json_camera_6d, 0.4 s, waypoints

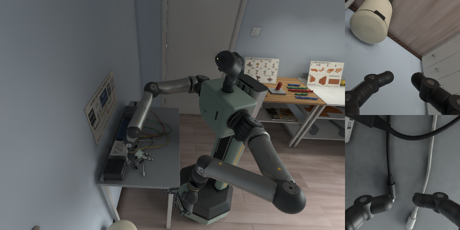R -230 330 1149, 6 77 63, 88 -34 33, 23, tips 0 -21 129, 23 102 130, 0 19 130, -23 101 131. L 33 454 838, -39 85 35, 61 53 -59, 22, tips 0 20 145, 23 -102 129, 0 -19 146, -23 -102 129. Base. Camera 1016, 5 -78 -63
{"right": {"position": [-0.230, 0.330, 1.149], "rotation": [-0.474, -0.531, 0.703, 0.878, -0.343, 0.333], "gripper": 0.023, "thumb": [0.000, -0.021, 0.129], "index": [0.023, 0.102, 0.130], "middle": [0.000, 0.019, 0.130], "ring": [-0.023, 0.101, 0.131]}, "left": {"position": [0.033, 0.454, 0.838], "rotation": [0.691, 0.018, 0.722, 0.607, 0.528, -0.594], "gripper": 0.022, "thumb": [0.000, 0.020, 0.145], "index": [0.023, -0.102, 0.129], "middle": [0.000, -0.019, 0.146], "ring": [-0.023, -0.102, 0.129]}, "base": [0.000, 0.000, 0.000]}

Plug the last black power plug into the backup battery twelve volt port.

{"right": {"position": [-0.238, 0.348, 1.159], "rotation": [-0.462, -0.535, 0.707, 0.885, -0.334, 0.326], "gripper": 0.019, "thumb": [0.000, -0.020, 0.129], "index": [0.023, 0.102, 0.130], "middle": [0.000, 0.018, 0.131], "ring": [-0.023, 0.102, 0.130]}, "left": {"position": [0.033, 0.454, 0.838], "rotation": [0.692, 0.018, 0.722, 0.607, 0.527, -0.595], "gripper": 0.022, "thumb": [0.000, 0.020, 0.145], "index": [0.023, -0.102, 0.129], "middle": [0.000, -0.018, 0.146], "ring": [-0.023, -0.102, 0.130]}, "base": [0.000, 0.000, 0.000]}
